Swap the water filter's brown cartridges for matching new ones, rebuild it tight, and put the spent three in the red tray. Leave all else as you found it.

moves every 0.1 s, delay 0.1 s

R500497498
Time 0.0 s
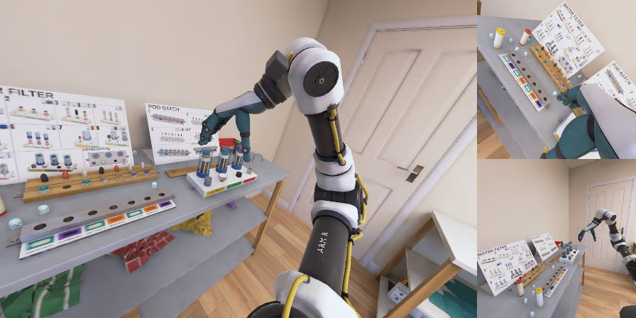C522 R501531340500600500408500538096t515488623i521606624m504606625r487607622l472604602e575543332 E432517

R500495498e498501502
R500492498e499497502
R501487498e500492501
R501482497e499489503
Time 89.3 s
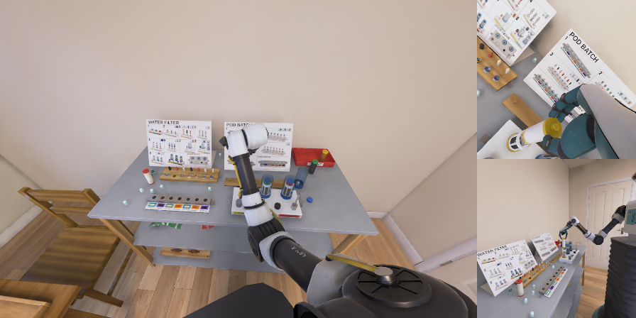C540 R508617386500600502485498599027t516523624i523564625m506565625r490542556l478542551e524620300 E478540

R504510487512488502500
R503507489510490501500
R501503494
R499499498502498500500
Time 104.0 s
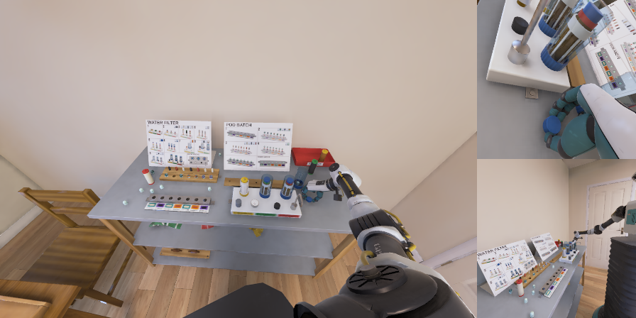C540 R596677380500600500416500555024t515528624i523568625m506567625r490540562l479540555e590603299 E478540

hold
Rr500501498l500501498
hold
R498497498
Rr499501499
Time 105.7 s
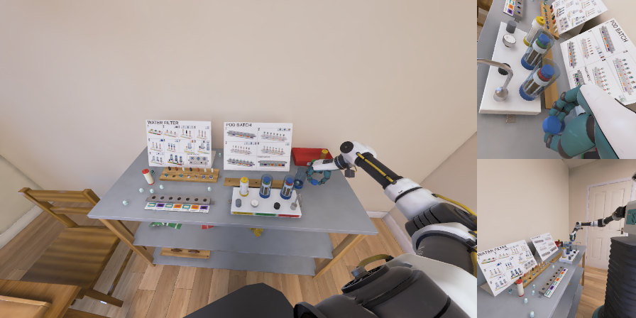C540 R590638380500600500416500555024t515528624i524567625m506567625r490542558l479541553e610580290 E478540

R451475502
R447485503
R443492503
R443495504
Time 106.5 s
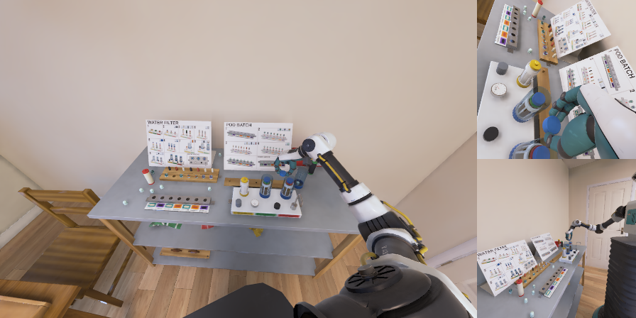C540 R548630383500600500417500555024t515528624i524567625m506567625r490542558l479541553e589605298 E478540

R443497503
R444497503
R443497503
R444498503
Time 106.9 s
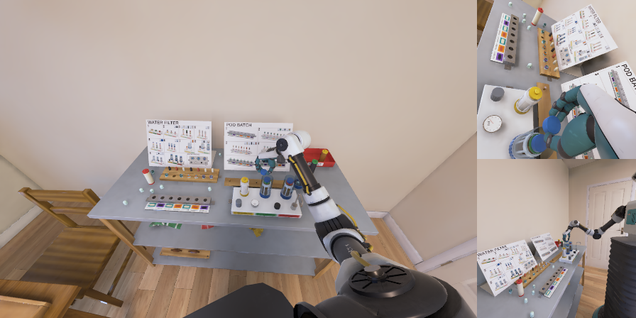C540 R526629385500600500417500555024t515528624i524567625m506567625r490542558l479541553e564616304 E478540

R450505502
R458513501
R474520500
R488522500
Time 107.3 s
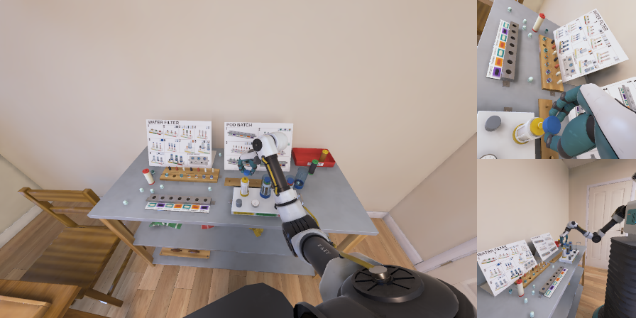C540 R509634386500600500416500555024t515528624i524567625m506567625r490542558l479541553e546619304 E478540

R498515499
Rm500496498r500501499
hold
hold
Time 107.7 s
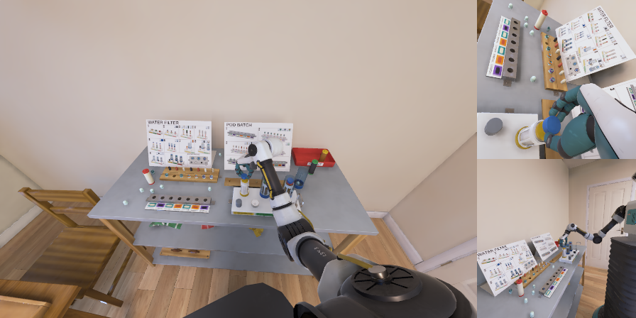C540 R509638386500600500416500555024t516528624i524567625m506566625r490542558l479541553e544620303 E478540

hold
R500499499
R502500498
R503502497
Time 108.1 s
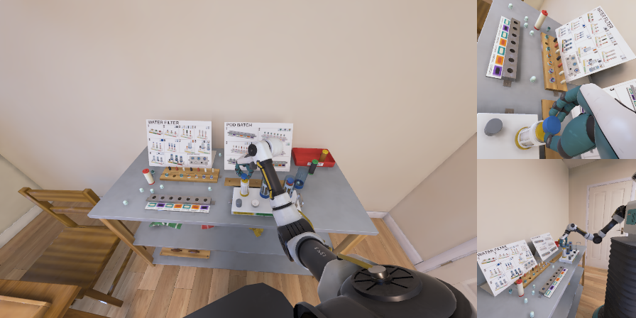C540 R509639386500600500416500555024t516528624i524567625m506566625r490542558l479541553e545621303 E478540

R502503497
R500503498
R499504499
R499504499
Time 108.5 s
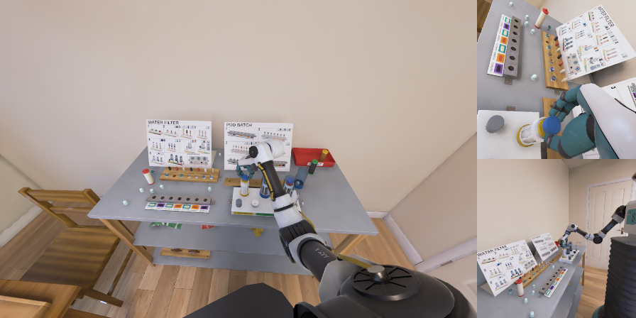C540 R510641385500600500417500555024t516528624i524567625m506566625r490542558l479541553e546621302 E478540

R500503498
R500502498
hold
hold
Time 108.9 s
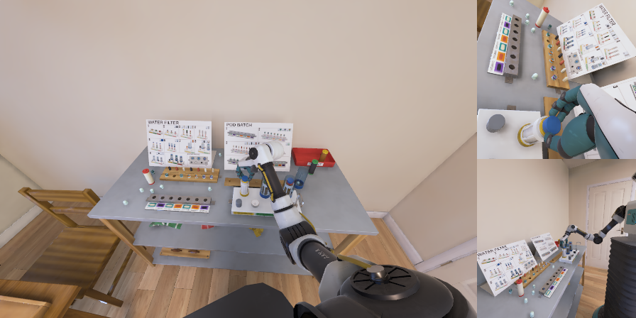C540 R510642385500600500417500555024t516528624i524567625m506566625r490542558l479541553e546622301 E478540

hold
R499498499500499499500t500504499i499498499m500498499
Rt500501500i500499500m500499500
R499497499500499500500t500499500i500502500m500502500
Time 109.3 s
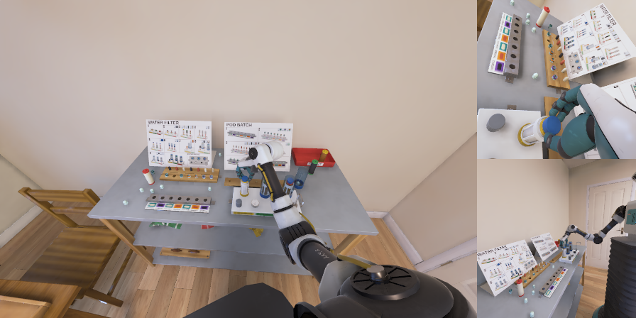C540 R510642385500600500416501554025t515527624i524567625m506566625r490542558l479541553e545621302 E478540

R500495498t500497500i500504500m500504500
R500481499t500493500i500507500m500507500r500500501l500500501
R503467499500501500500t500481500i500518500m500518500r500498503l500498502
R514463503501503500500t500480500i500518500m500519500r500497504l501497503
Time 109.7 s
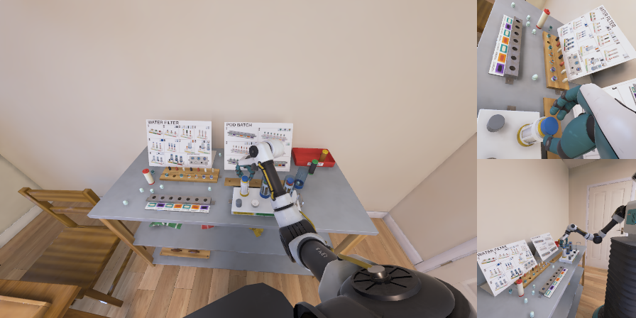C540 R510636385500600500416500554043t515519625i524576625m507576625r490542559l478540553e546620304 E478540

R527470506500505500500i500513500m500514500r500497504l501498503
R542485509500507500500
R551496512500509500500r500500502l500500502
R556503513500509500500r500500502
